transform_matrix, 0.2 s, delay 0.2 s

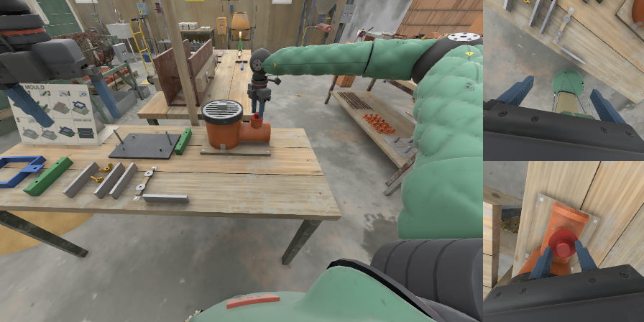R 794 -303 180, 0 0 -100, -97 -26 0, 44. L 520 199 388, 0 0 -100, 0 -100 0, 110. Camera 141 -24 550, 68 -21 -70, -29 -96 0
right matrix: 0.259 -0.966 0.000 0.794 -0.966 -0.259 0.000 -0.303 0.000 0.000 -1.000 0.180; gripper: 0.044
left matrix: 1.000 0.001 -0.002 0.520 0.001 -1.000 0.002 0.199 -0.002 -0.002 -1.000 0.388; gripper: 0.110

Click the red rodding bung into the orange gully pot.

right matrix: 0.259 -0.966 -0.001 0.787 -0.966 -0.259 0.000 -0.301 0.000 0.001 -1.000 0.250
left matrix: 1.000 0.001 -0.003 0.519 0.001 -1.000 0.001 0.199 -0.003 -0.001 -1.000 0.388
